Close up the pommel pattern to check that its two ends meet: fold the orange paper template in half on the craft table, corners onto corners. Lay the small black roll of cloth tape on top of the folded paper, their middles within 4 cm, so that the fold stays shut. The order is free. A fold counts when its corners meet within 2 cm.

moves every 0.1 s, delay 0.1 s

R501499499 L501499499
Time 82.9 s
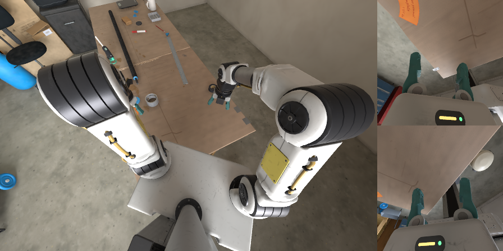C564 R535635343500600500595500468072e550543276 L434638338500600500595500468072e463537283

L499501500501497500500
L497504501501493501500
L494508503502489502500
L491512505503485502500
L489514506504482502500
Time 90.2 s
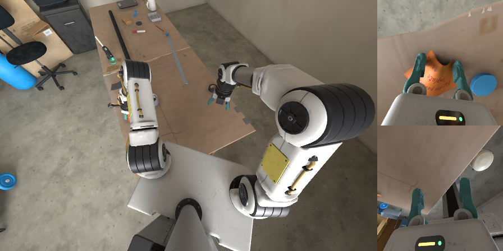C564 R535634343500600500595500468072e550543276 L397694366465594502505500600048e455583339

L501503498500500500490
L501503498499500500490
L501503498499500500490
L501503499500500500490
L501503498500500500490
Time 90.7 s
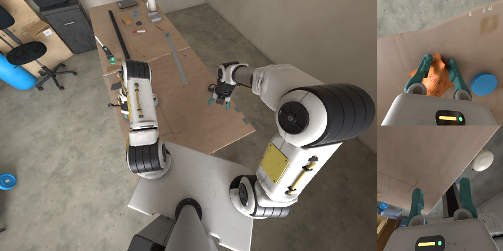C564 R535634343500600500595500468072e550543276 L397694366465594501505500600025e455583339

L501503498500500499490
L500502498500500499491
L500502499500500500493
hold
L501501499500500500495
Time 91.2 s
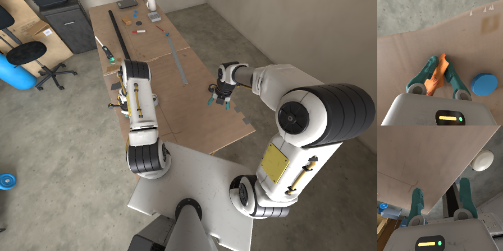C564 R535634343500600500595500468072e550543276 L397694366466594501505500600006e455583339

hold
hold
hold
L502497499
L503494498500500500540
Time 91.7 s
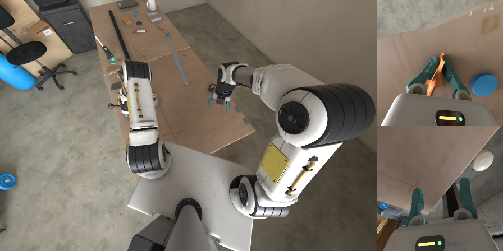C564 R535634342500600500595500468072e550543276 L398694366466594501505500600001e455583338

L502494498500500500540
L501496499500500500540
L501498499500500500540
L501499499500500500540
L500499499500500500529
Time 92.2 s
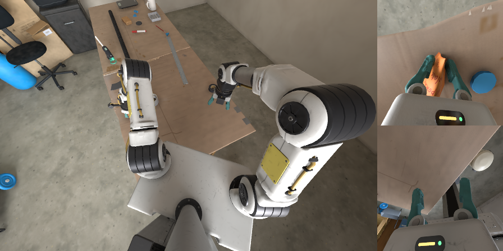C564 R535634342500600500595500468072e550543275 L398693365466594501505501600041e456581338

hold
hold
L501499499
hold
hold
hold
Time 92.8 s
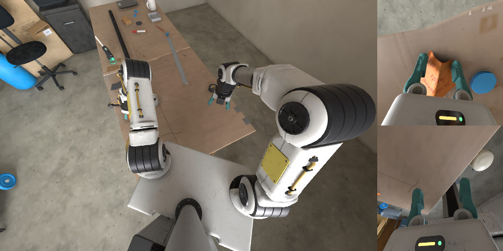C564 R535634342500600500595500468072e550543275 L398693365466594501505501600050e456582338

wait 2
L511492500500500500495
L520486500500500500466
L517488500
L507495499
hold
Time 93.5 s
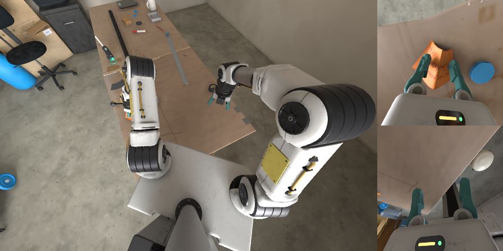C564 R535634342500600500595500468072e550543276 L404689366466594501505501600016e460578338

hold
hold
hold
hold
hold
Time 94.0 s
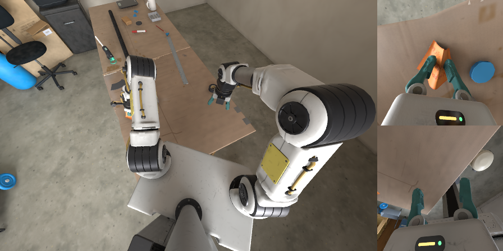C564 R535634342500600500595500468072e550543275 L404689366466594501505501600016e460578337

hold
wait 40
L501498499501500501492
L501497499501500501492
L501495499500500500492
L501493499
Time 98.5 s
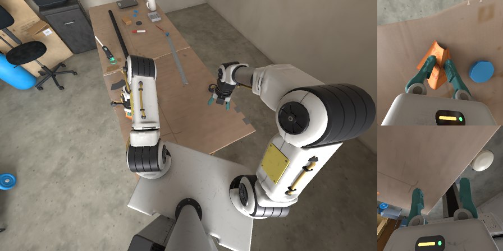C564 R535634342500600500595500468072e550543275 L404689366465594502505500600016e461578337

L500492499500500500494
hold
hold
hold
L501499499500500500495
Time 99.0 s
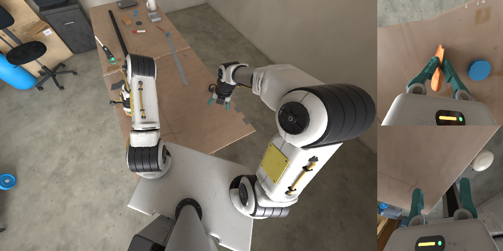C564 R535634342500600500595500468072e550543276 L404687366466594501505500600003e461576337

hold
hold
hold
hold
hold
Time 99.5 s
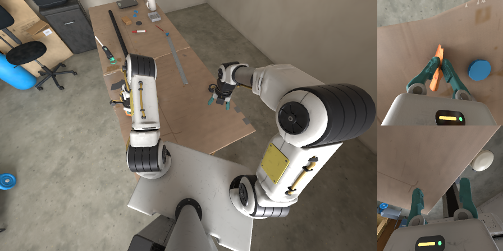C564 R535634342500600500595500468072e550543275 L404687366466594501505500600002e461576337

hold
hold
hold
hold
hold
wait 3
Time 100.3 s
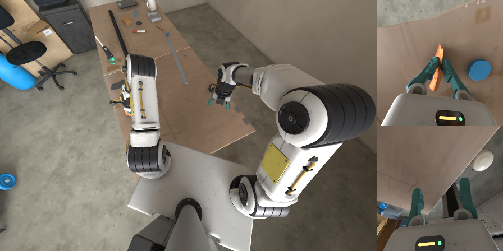C564 R535634342500600500595500468072e550543275 L404687366466594501505500600001e461576337

hold
hold
hold
hold
hold
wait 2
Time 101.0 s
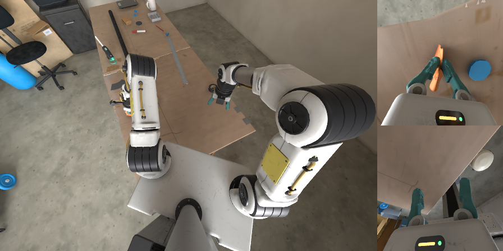C564 R535634342500600500595500468072e550543275 L404687366466594501505500600001e461576337

hold
hold
hold
hold
hold
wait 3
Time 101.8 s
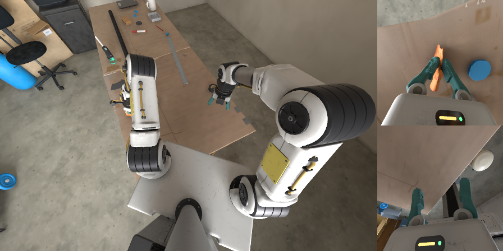C564 R535634342500600500595500468072e550543275 L404687366466594501505500600002e461576337

hold
hold
hold
hold
hold
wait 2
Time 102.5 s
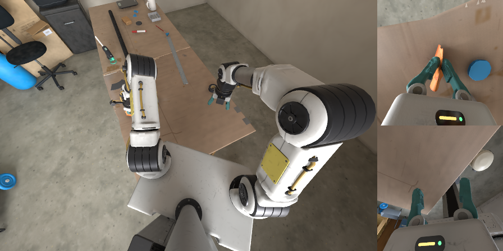C564 R535634342500600500595500468072e550543275 L404687366466594501505500600002e461576337

hold
hold
hold
hold
hold
hold
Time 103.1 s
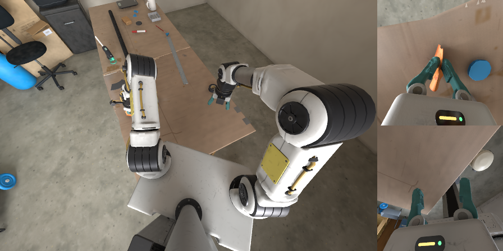C564 R535634342500600500595500468072e550543275 L404687366466594501505500600002e461576337

hold
hold
hold
hold
hold
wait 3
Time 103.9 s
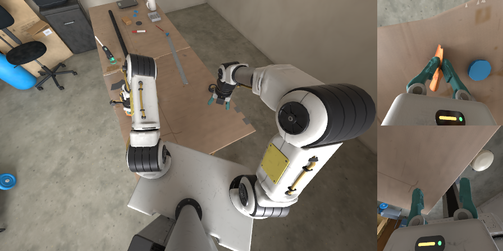C564 R535634342500600500595500468072e550543275 L404687366466594501505500600001e461576337

hold
hold
hold
hold
hold
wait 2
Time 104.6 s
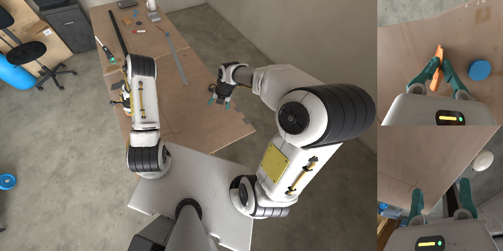C564 R535634342500600500595500468072e550543275 L404687366466594501505500600002e461576337

hold
hold
hold
hold
hold
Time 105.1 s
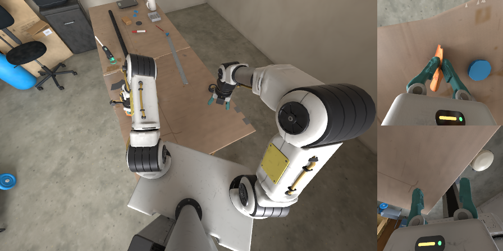C564 R535634342500600500595500468072e550543275 L404687366466594501505500600001e461576337

hold
hold
hold
hold
hold
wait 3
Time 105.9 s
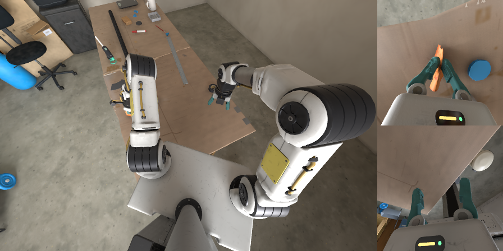C564 R535634342500600500595500468072e550543275 L404687366466594501505500600001e461576337

hold
hold
hold
hold
hold
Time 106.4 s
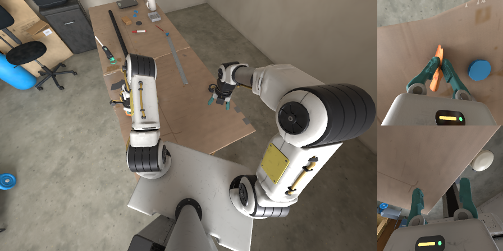C564 R535634342500600500595500468072e550543275 L404687366466594501505500600001e461576337

hold
hold
hold
hold
hold
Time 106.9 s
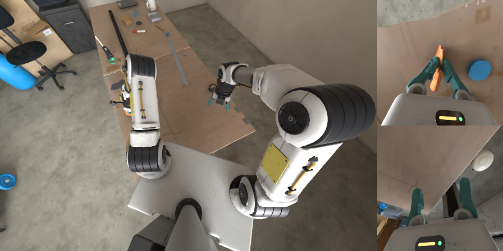C564 R535634342500600500595500468072e550543275 L404687366466594501505500600001e461576337

hold
hold
L503494497504499499500
L506490495509498498500
L510490491514497497500
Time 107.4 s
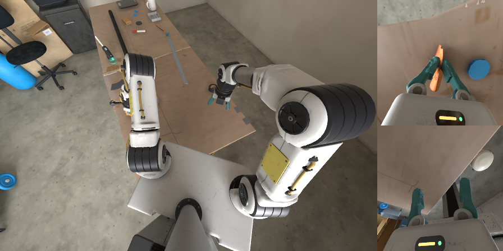C564 R535634342500600500595500468072e550543275 L405685365467594506504495600001e460573335

L513493488516496497500
L513496489518496496500
L511499491519496496500
L510500492519496496500
L510501492519496496500
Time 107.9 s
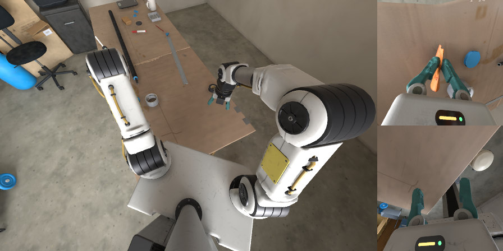C564 R535634342500600500595500468072e550543276 L410684361470590532495466594001e440563322

L512502492520496496500
L513503492520496496500
L513503492520496496500
L512503491520496496500
L511503492520496496500
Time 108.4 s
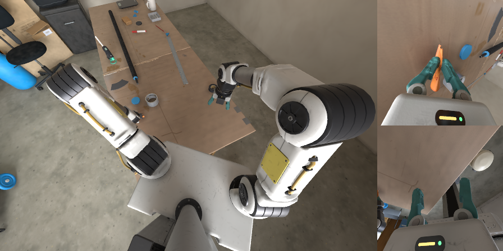C564 R535634343500600500595500468072e550543276 L416686357472577557486438577002e421569311

L510503492519496496500
L510505492518497496500
L510506492516498498500
L508509493512498500500
L505511495509499501500
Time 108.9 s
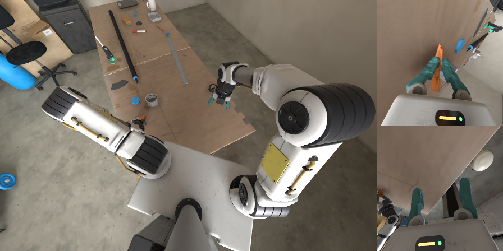C564 R535634343500600500595500468072e550543276 L421688354472560575479420556002e410584306

L503508496505500501500
hold
hold
hold
hold
hold
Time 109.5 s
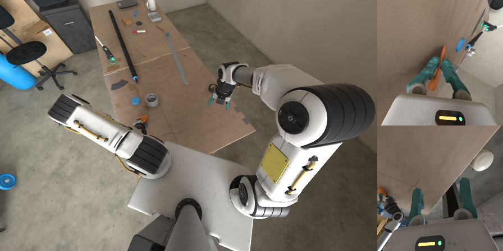C564 R535634343500600500595500468072e550543276 L421691353471556577480417553002e409588306

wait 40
L500499501500500501522
L500497502500500501540
L499494503500500500540
L499491503500500500540
L497489504498500499540
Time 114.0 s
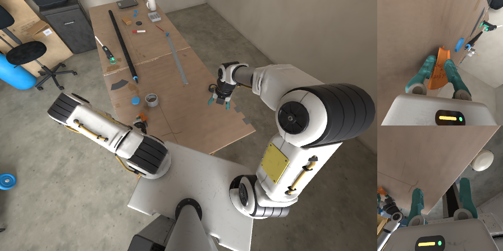C564 R535634343500600500595500468072e550543276 L421689355471556578481417552037e409586306

L497490503494500498535
L496489503492500497500
L496490502490500496500
L496494496488500495500
L497499490487500495500
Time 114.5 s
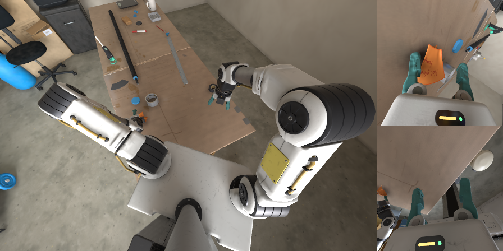C564 R535634343500600500595500468072e550543276 L418685356474568568476427564072e414574305

L497501486489500496500
L498501485493500498500
L499501489
L500500495499500499500
hold
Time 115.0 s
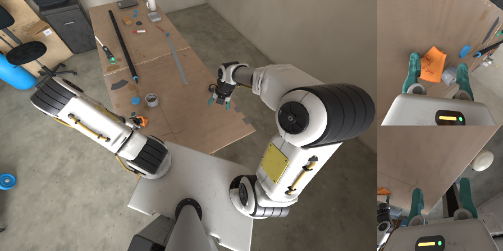C564 R535634343500600500595500468072e550543276 L417686351477576560473435572072e416570304

hold
hold
L500487499
L500473499
L501458499
L505451501
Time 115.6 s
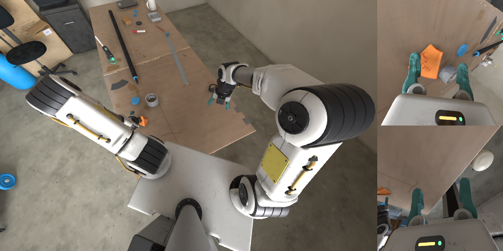C564 R536634343500600500595500468072e550543276 L417676351478577560473436572072e422561300

L517456507499499497500
L532469515498498494500
L543486522498498491500
L549499526498498490500
L551504527498498489500
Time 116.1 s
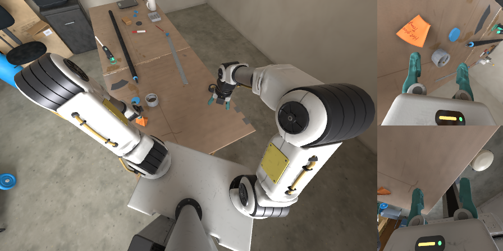C564 R535634343500600500595500468072e550543276 L430663358483580558466440572072e437549301

L552504526498498489500
L551504525498498489500
L551504524498498489500
L551504525498498489500
L551504526498498489500
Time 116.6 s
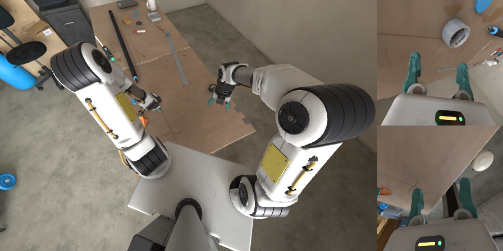C564 R535634343500600500595500468072e550543276 L459667373498584553451453573072e445553313

L551504526498498489500
L550503525498498490500
L550503525498498490500
L550503525498498489500
L550503525499498489500
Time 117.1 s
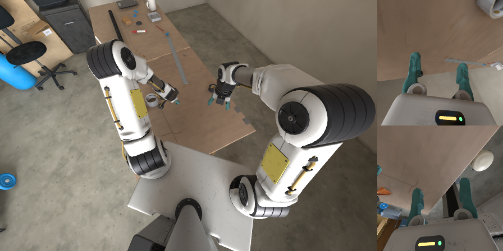C564 R535634342500600500595500468072e550543276 L482669385510586550441465573072e456559324

L550503526499498489500
L550503526498498489500
L550503526498498489500
L549503526499498490500
L549503527499498490500
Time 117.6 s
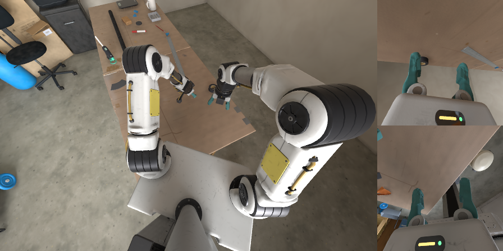C564 R535634342500600500595500468072e550543275 L508672398525585547433480571072e475567331

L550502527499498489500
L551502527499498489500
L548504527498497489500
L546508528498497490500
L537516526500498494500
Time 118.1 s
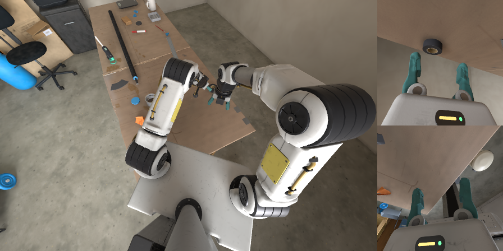C564 R535634342500600500595500468072e549543275 L533675412539581545427497569072e496584332

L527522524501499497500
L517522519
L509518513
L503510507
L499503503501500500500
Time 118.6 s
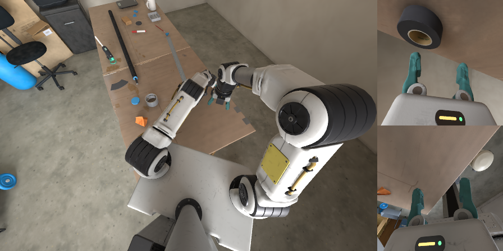C564 R535634342500600500595500468072e549543275 L545685421542579544427500568072e501605334

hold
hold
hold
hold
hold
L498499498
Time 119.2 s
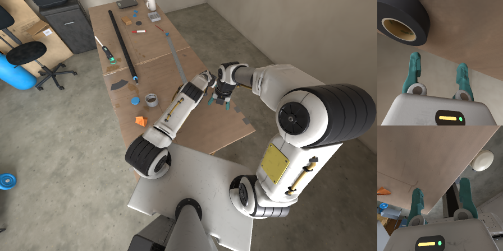C564 R535634342500600500595500468072e549543275 L545685422542579545427500568072e500606334

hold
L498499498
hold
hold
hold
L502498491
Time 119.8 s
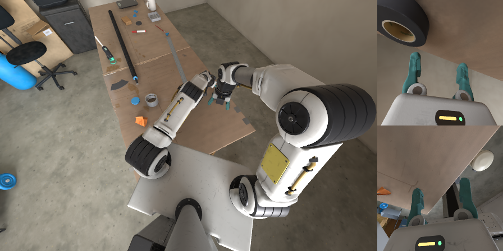C564 R535634342500600500595500468072e549543275 L544685422542579545427500568072e500605334

L505498482
L509497471
L510497466
L508497470
L506498478
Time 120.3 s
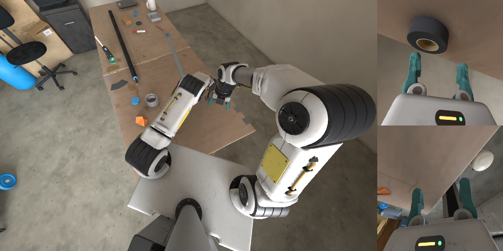C564 R535634342500600500595500468072e549543275 L548684409542579545427500568072e501592332

L503499488
L500500495
hold
hold
hold
L501501495
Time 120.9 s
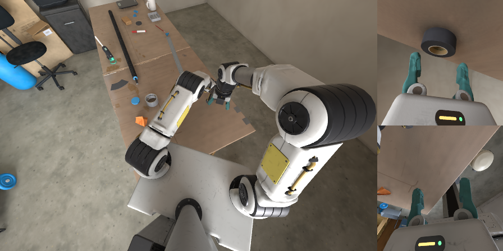C564 R535634342500600500595500468072e549543275 L549684407542579545427500568072e501590332

L502504492500501499500
L501508493
L500511496
L500512498
L499512499
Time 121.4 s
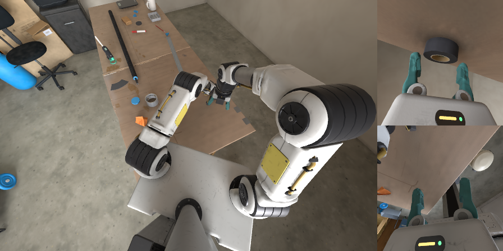C564 R535634342500600500595500468072e549543275 L550689405543579544427500569072e498593334

L499508499
L499505498
L500502498
hold
hold
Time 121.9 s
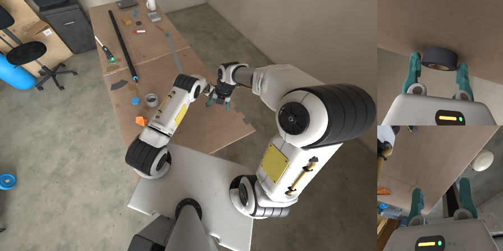C564 R535634342500600500595500468072e549543275 L550692405543579545427501569072e497596335

L499499499501500500484
hold
hold
hold
hold
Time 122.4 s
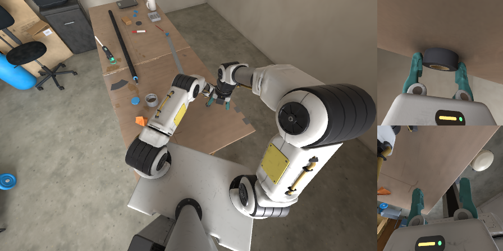C564 R535634342500600500595500468072e549543275 L550692405543578545427500569064e496596336

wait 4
L500499498
hold
L501499498
hold
hold
hold
L496488496
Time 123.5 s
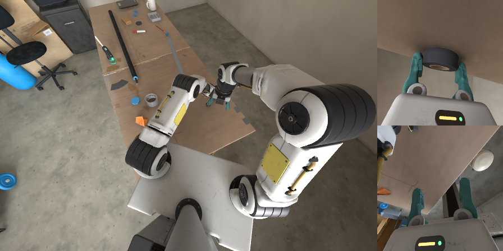C564 R535634342500600500595500468072e549543275 L550692405543578545427500569064e497596335

L492475492
L485462488
L478458484499499500500
L466466479499497500500
L457478476499495501500e438477503
